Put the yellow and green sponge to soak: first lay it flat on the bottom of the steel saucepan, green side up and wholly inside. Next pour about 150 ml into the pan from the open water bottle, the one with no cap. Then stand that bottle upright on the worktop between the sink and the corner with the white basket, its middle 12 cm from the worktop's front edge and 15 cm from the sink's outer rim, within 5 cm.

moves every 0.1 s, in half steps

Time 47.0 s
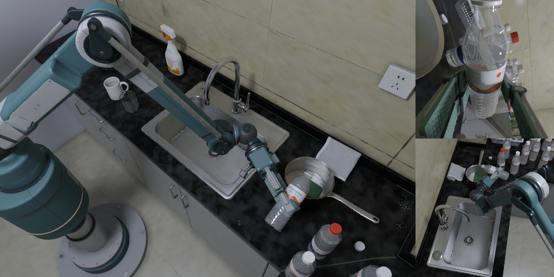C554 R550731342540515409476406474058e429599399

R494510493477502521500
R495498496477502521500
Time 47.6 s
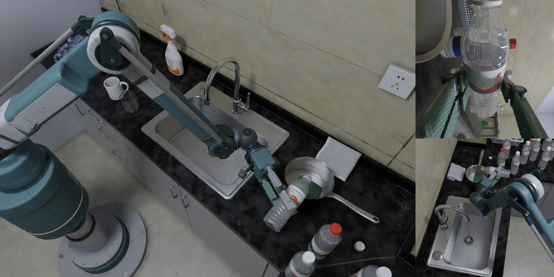C554 R550729341538503407495400494058e433606400

R500496500497500501500
R500498500497500501500
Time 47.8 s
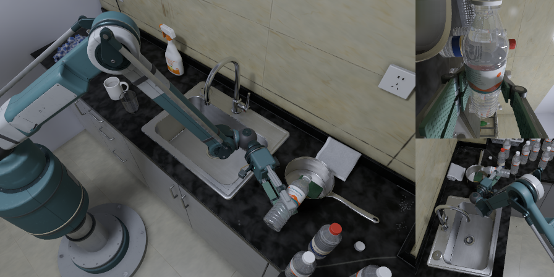C554 R550729341538503407495400495058e433606400

hold
R500496500499500502500
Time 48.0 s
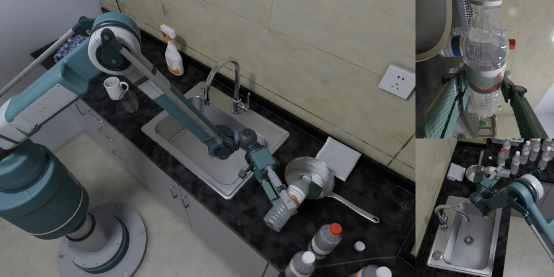C554 R550729341538502407496400496058e433606400

R500496500499500502500
R500496500497500501500
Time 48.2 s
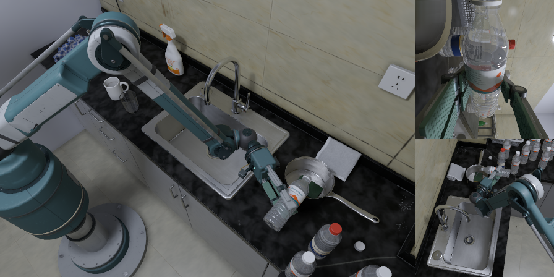C554 R550729341538502407496400496058e433606400

R500498500497500501500
R500498500
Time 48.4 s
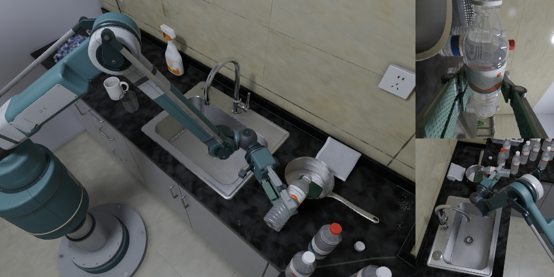C554 R550729341538502407497400497058e433606400

R500496500499500502500
R500496500499500504500
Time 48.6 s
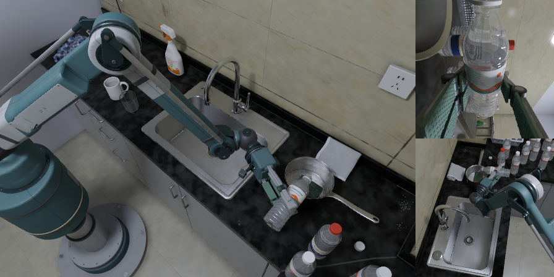C554 R550728341538502407498400497058e433606400

hold
R500496500497500501500
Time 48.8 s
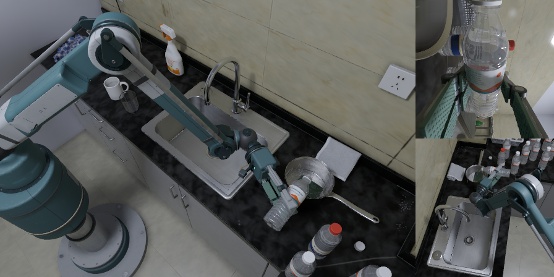C554 R550728341538501407499400498057e433606400

hold
R500498500497500501500
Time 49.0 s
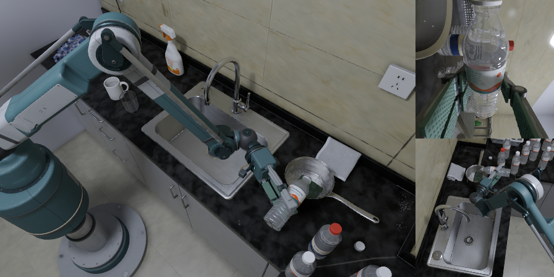C554 R550728341538501407499400499057e433606400

R499498502
hold
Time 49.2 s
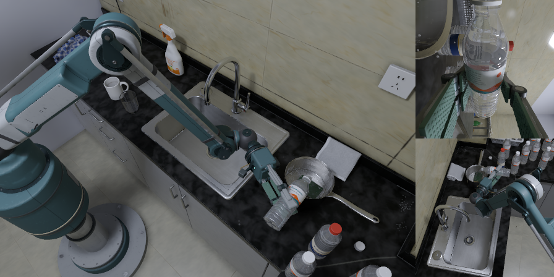C554 R550728341538500407499400500057e433607400

hold
R501508498510500491500
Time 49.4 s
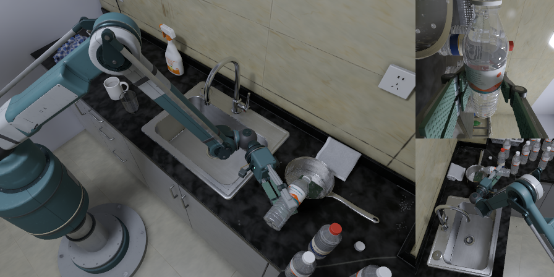C554 R550728341538501407498400499057e433607400

R500516500520500482500
R502520501524500477500
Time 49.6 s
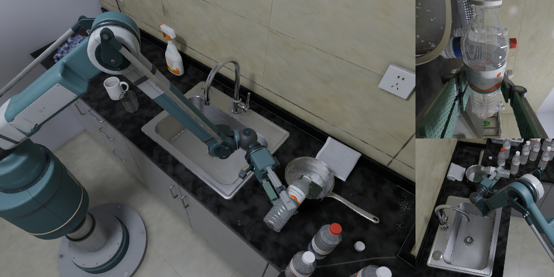C554 R550730341538505408490401490057e433606400

R503516503527500476500
R504498506529500477500
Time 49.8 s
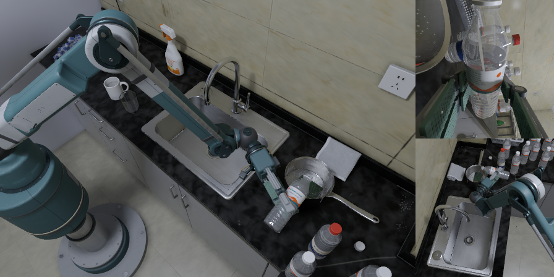C554 R550732341538511408480404480057e432604400

R503480508526500478500
R506480507523498481500
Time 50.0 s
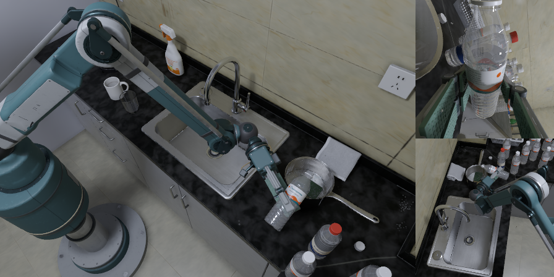C554 R551730342539517410473409470057e429599399

R506488507515498484500
hold
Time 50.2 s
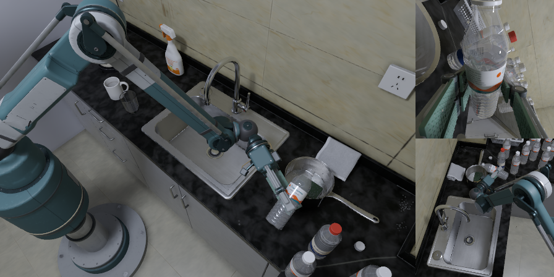C554 R551729343541520411468412466057e427596399

R501498503501500498500
hold
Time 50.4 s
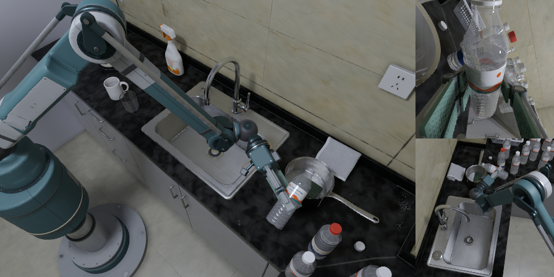C554 R551729343541520411468412466057e427596399

hold
hold
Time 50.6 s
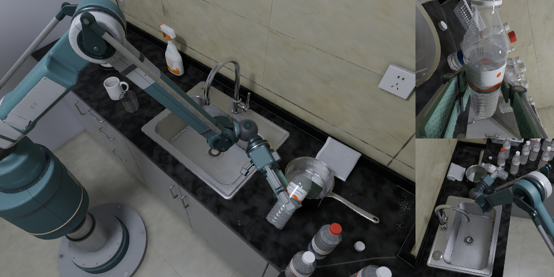C554 R551729343541520411468412465057e427596399

R494500500507500494500
R489502500513500488500
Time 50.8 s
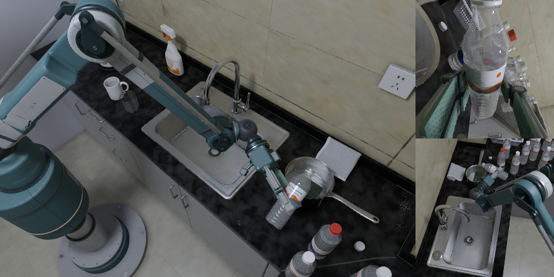C554 R551729343541522412465414463057e426595399

R485504500520498482500
R485506500523500479500
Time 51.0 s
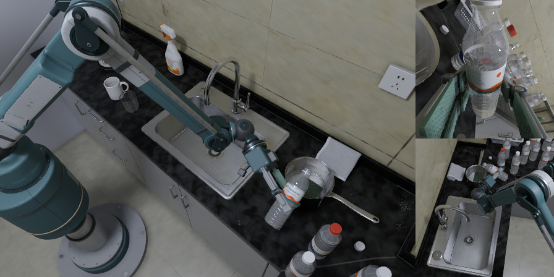C554 R549730343544526414458421455057e424592398

R481504499527500476500
R483504500527500476500
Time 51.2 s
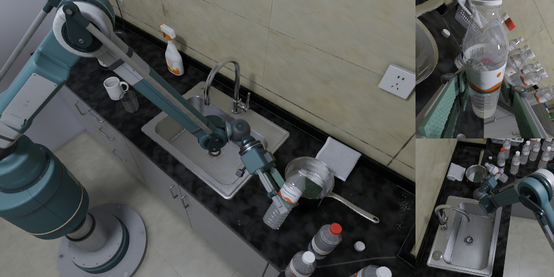C554 R547730343546530417451430448057e422589397

R481504499527500476500
R480506501527500476500
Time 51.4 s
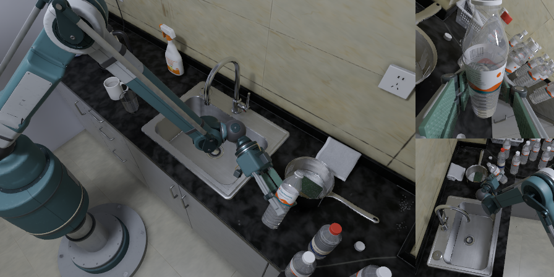C554 R545731343549534420445441441057e419586395

R480504501527500476500
R482504502527500476500
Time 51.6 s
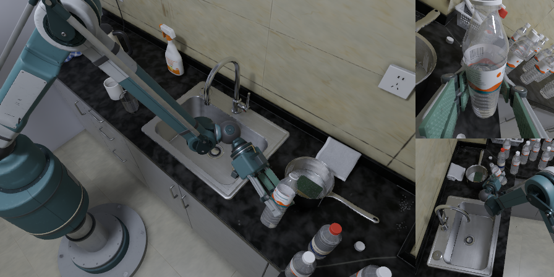C554 R543732343553537424440453435057e417583394

R482504502527500476500
R480504501527500474500
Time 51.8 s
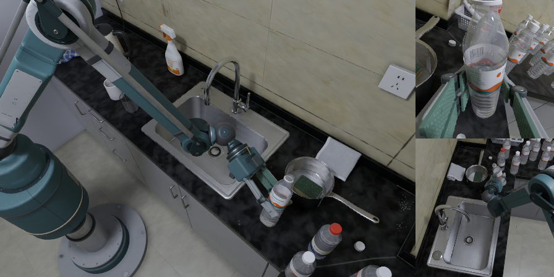C554 R541732343557539428436467431057e414580392

R481504499527500474500
R483504500527500476500
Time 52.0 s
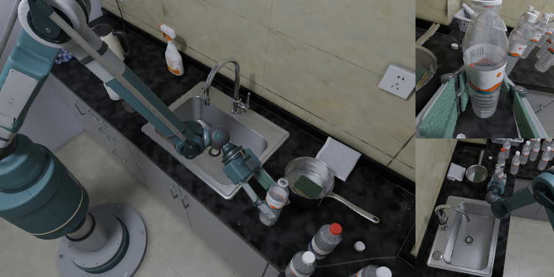C554 R539733343561541432433481428057e413578390

R484508502525500480500
R487512501522500483500
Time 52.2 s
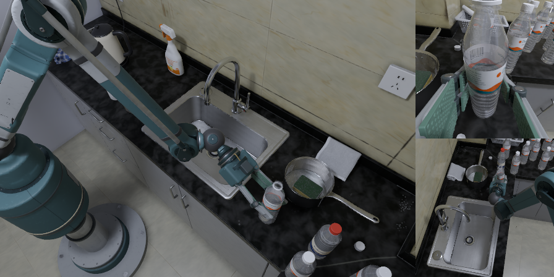C554 R537734343565542436432493427057e411576389

R489522500513500488500
R494532500507500494500
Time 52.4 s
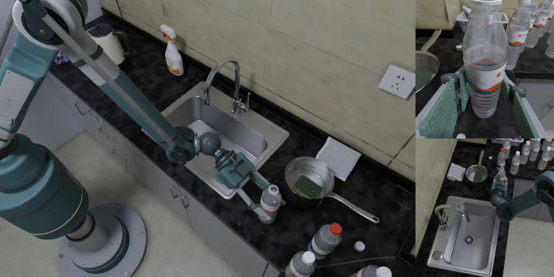C554 R536737343567542438432499426057e412577388

R500532500
R500524500
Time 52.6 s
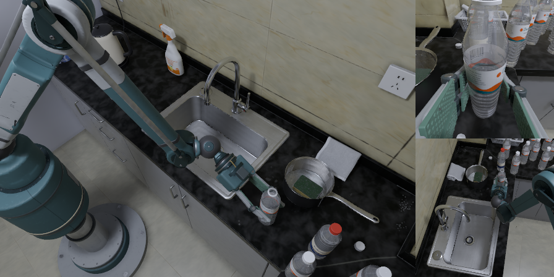C554 R536741343567541438432500426057e415580388

R499512502
hold
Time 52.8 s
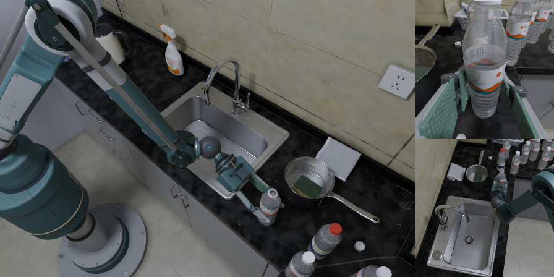C554 R536742343567542438432500427057e416581388

hold
hold
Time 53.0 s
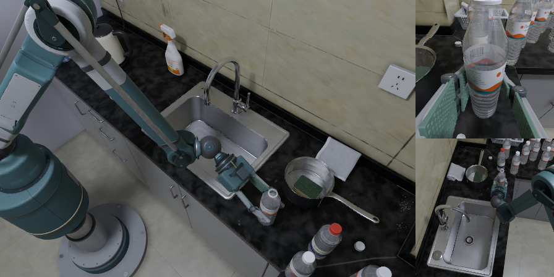C554 R536742343566542438432500427057e415581388

R500502500500500500535
hold
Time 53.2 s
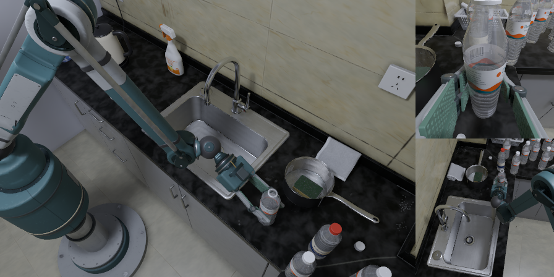C554 R536742343567542438432500427057e416581388

hold
hold
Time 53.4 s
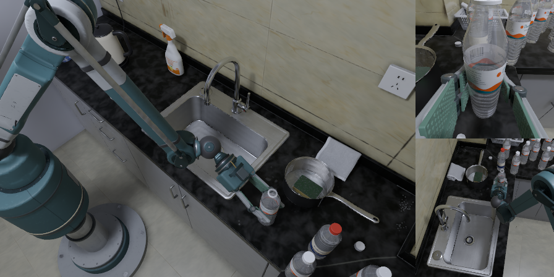C554 R536742343567542438432500427063e416581388

hold
hold
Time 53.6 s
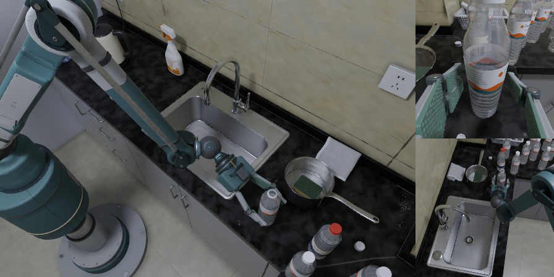C554 R536742343566542438432500427092e416581388

hold
hold
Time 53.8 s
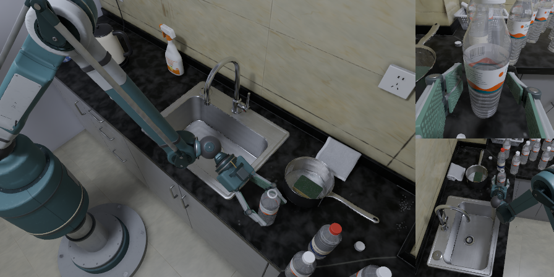C554 R536742343566542438432500427092e416581388

R494496504
R483490515
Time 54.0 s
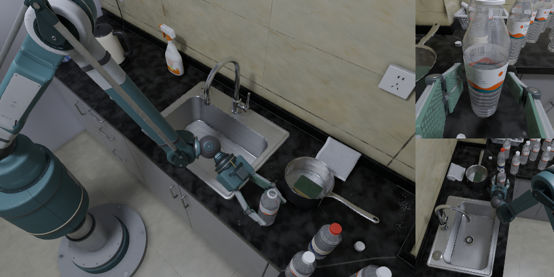C554 R535741344566542438432500427093e415581388

R472482528
R462474536
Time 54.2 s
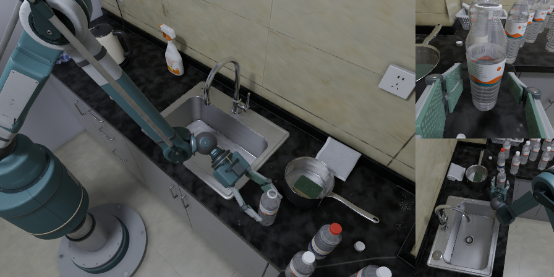C554 R532739348566542438432500427092e413578390

R455468542
R450466549
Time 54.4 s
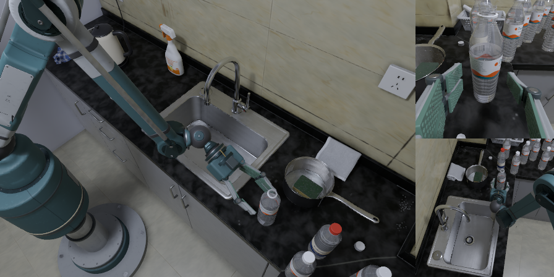C554 R526735353566542438432500427092e409575392

R448468548
R455472542
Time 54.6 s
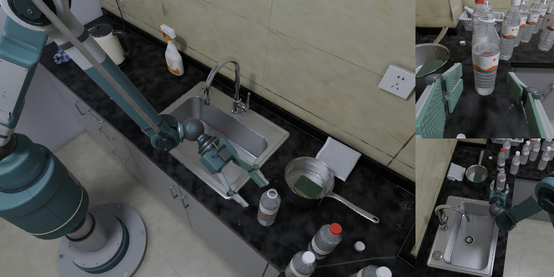C554 R520732358567542438432500427092e404570396

R466478532
R475484525
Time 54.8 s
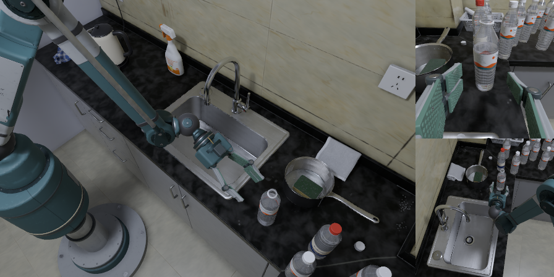C554 R517729361567542438432500427092e401568398

R483490515
R493496506
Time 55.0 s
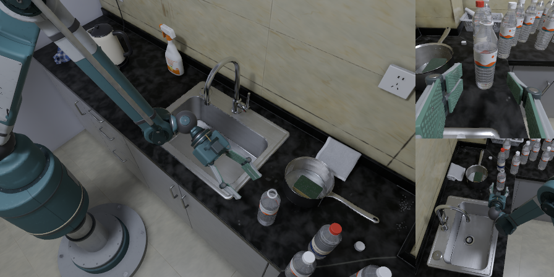C554 R515728363566542438432500427092e399566399

hold
hold
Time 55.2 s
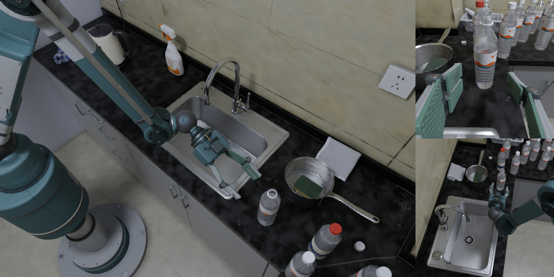C554 R515728363566542438432500427092e399566399

hold
hold
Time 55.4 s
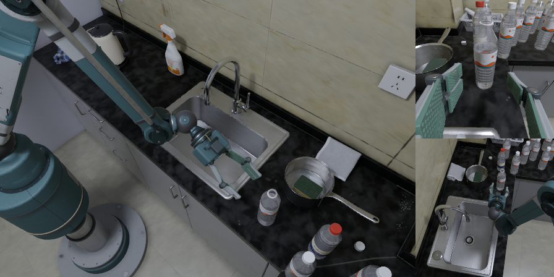C554 R515728363566542438432500427092e399566399

hold
hold
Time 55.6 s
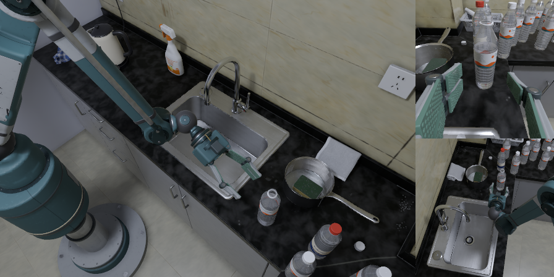C554 R515728363566542438432500427092e399566399

hold
hold
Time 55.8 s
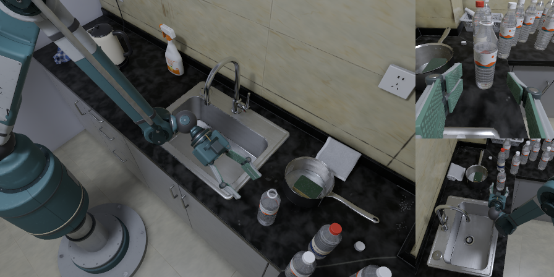C554 R516728363566542438432500427092e399566399

hold
hold
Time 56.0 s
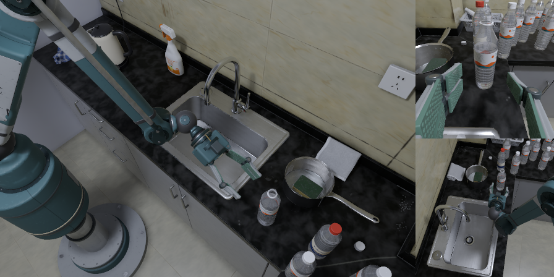C554 R515728363566542438432500427092e399566399

hold
hold
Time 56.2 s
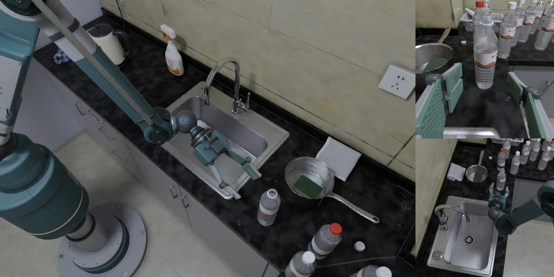C554 R515728363566542438432500427092e399566399

hold
hold
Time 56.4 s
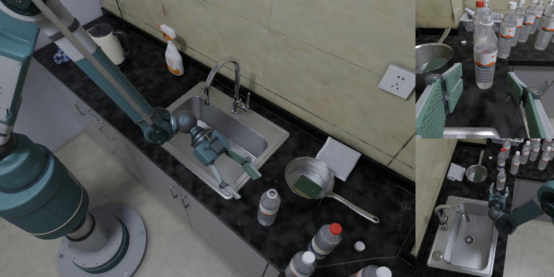C554 R516728363566542438432500427092e399566399

hold
hold
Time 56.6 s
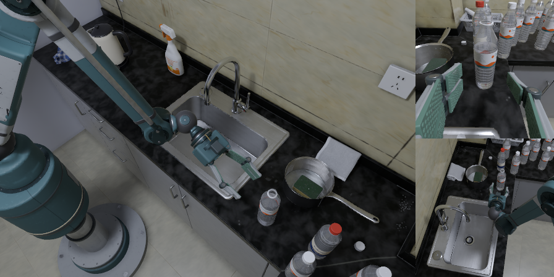C554 R515728363566542438432500427092e399566399

hold
hold
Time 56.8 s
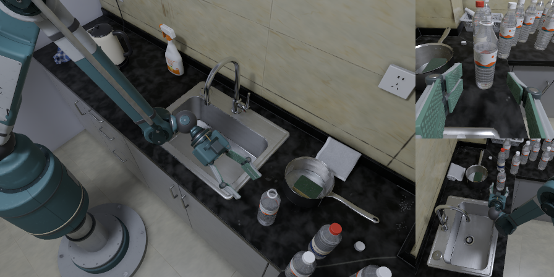C554 R516728363566542438432500427092e399566399

hold
hold
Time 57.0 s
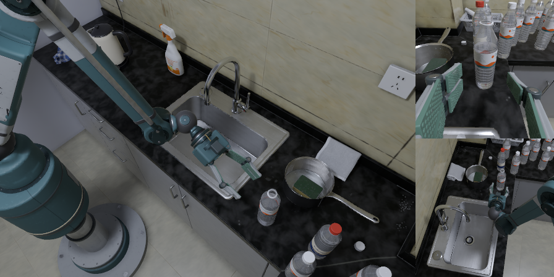C554 R515728363566542438432500427092e399566399

hold
hold
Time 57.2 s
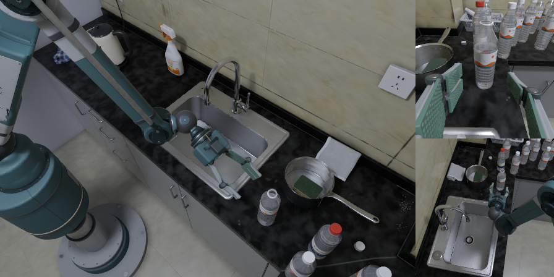C554 R515728363566542438432500427092e399566399

hold
hold
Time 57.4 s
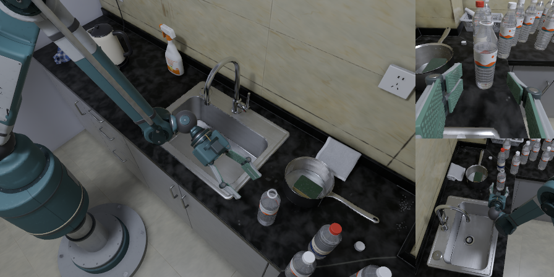C554 R516728363566542438432500427092e399566399

done
